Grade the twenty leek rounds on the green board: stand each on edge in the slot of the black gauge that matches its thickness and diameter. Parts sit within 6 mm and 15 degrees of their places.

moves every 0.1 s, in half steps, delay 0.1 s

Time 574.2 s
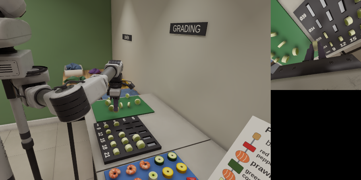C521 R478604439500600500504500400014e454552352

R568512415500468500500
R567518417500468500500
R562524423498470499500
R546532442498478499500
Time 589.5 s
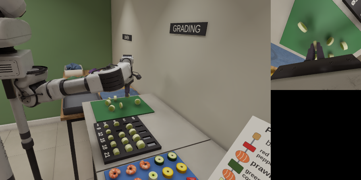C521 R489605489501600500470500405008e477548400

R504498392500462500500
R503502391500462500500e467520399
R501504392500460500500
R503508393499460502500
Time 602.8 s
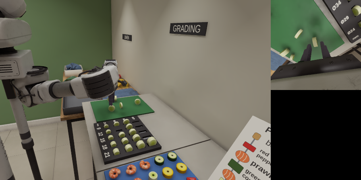C521 R467609469500600499484499401031e470545379

hold
hold
hold
R501512503
R501524503500502500500
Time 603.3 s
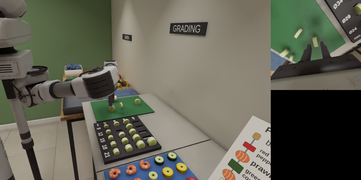C521 R466610469500600499484499401031e470545380

R499532502
R500530500
R501524498
R500516500500500500481
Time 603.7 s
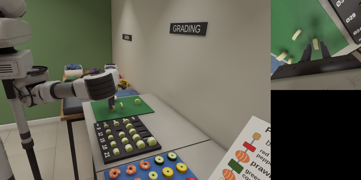C521 R466615470500600499483499401031e471548381

R500510500
R500506500
hold
hold
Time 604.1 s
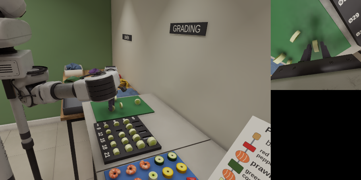C521 R466618470500600499483499401027e471549381

hold
hold
R500500500500500500497
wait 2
R501486498
R505470496500498500500
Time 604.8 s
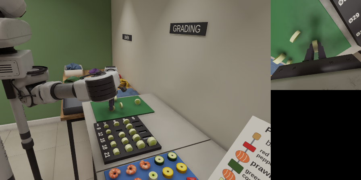C521 R466618469500600499483499401014e471549381

R521454478500492500500
R539448453500486500500
R556454434500482500500
R568466422500478500500e465514428
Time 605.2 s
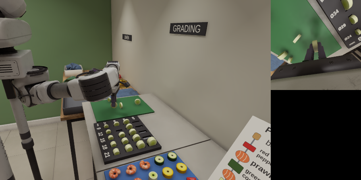C521 R472608463500600499490499400014e468546375

R573478418500474500500
R574486416500474500500
R575492415500474500500
R575496415500474500500
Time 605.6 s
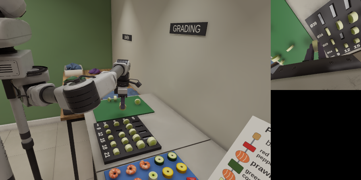C521 R487604446500600500508500400014e461549362

R575502415500474500500
R574508416500474500500
R573518418498474499500
R568526422499476497500
